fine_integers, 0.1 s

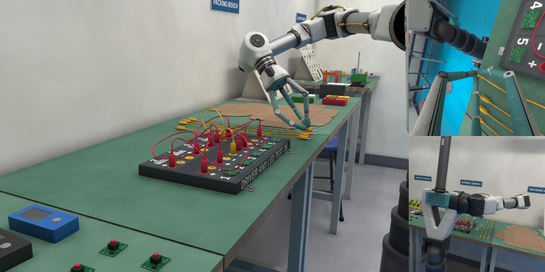R 316 -140 862, -64 22 -74, 70 -23 -68, 3, tips 0 -5 197, 8 2 198, -9 2 198. Base. Camera 107 947 1102, 42 -87 -25, -90 -44 1
31574,-14019,86158,-20058,-14550,5558,255,0,-467,19650,837,178,19788,-949,247,19782,0,0,0

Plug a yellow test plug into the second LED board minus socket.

34396,-13615,90720,-20737,-15482,4195,0,0,-152,19553,-258,-116,19398,125,-76,19411,-3,6,0
